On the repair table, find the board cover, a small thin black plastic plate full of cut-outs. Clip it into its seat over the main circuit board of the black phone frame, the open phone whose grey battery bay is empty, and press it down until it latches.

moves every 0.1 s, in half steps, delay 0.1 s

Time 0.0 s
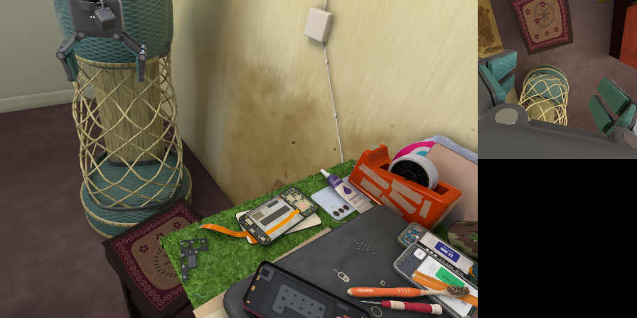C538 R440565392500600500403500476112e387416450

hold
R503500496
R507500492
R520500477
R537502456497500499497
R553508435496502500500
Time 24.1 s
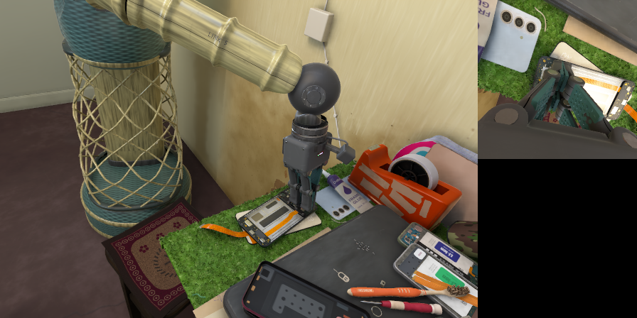C538 R544605357514598484425500434000e426519405

R500522500
R500526500
R500530500
hold
hold
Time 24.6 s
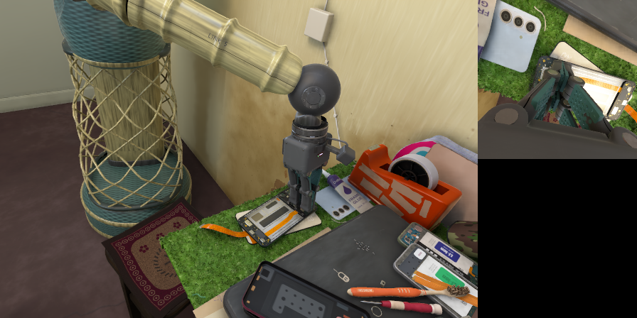C538 R544606357514598485425500434000e427520405

R500526500
R500520500
R501506502e493502494
R501492502499500498540
R500476504499500498540
R501464506500500500540
R500462509500500500536
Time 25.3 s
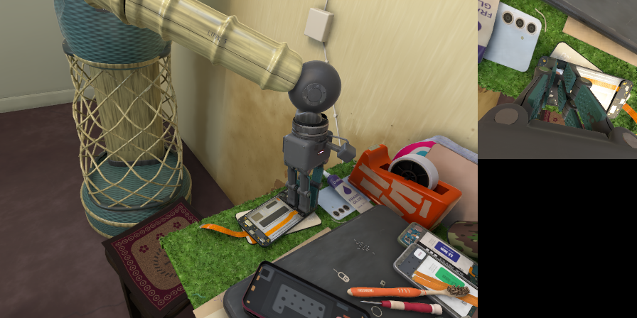C538 R544603357514598484425500434028e425518404

R502466508
R501476506
R501486506
hold
R500498500
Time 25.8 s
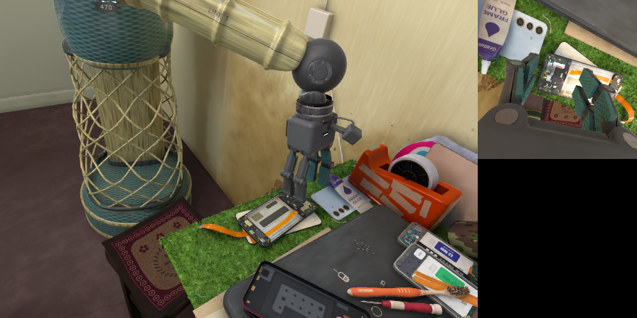C538 R544596359514598484425500434063e424512404

hold
hold
hold
hold
hold
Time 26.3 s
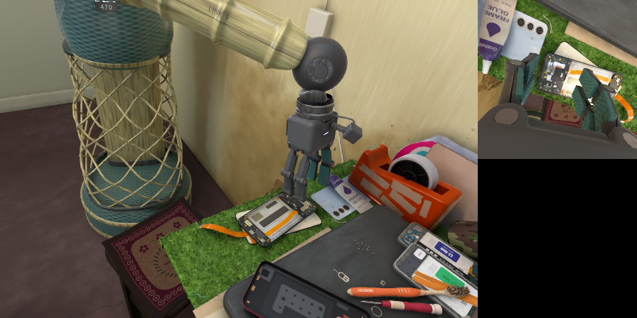C538 R544596359514598484425500434063e424512404

hold
hold
hold
hold
hold
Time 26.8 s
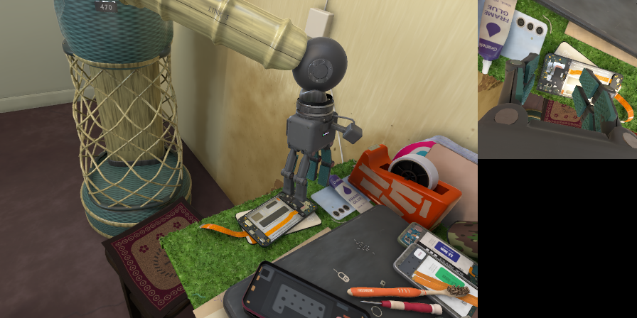C538 R544596359514598484425500434063e424512404

done
